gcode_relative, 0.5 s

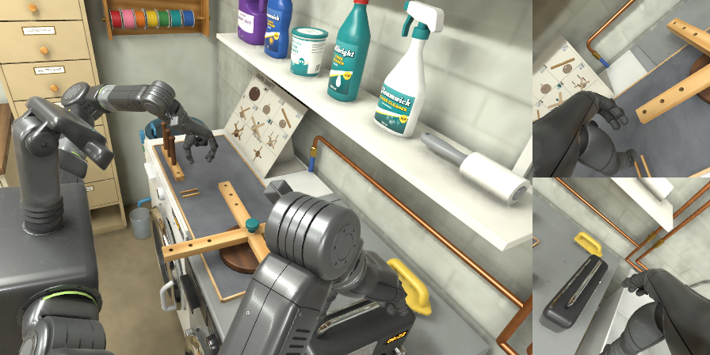R 438 -400 333, 0 0 -100, 100 0 0, 96, tips 15 -12 123, 21 106 124, 4 106 125, -13 107 122, -28 104 102. L 435 276 186, -1 0 -100, -100 -1 1, 37, tips 15 -21 125, 24 -73 125, 6 -73 125, -10 -40 66, -21 -39 60. Base. Camera 167 -611 762, 41 72 -57, 89 -44 8

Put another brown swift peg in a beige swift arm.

T1 G91 G1 X-0.1 Y0.3 Z0.2
T2 G91 G1 X-15.3 Y116.6 Z-13.5 A0.0 B-0.3 C4.7 S37.5
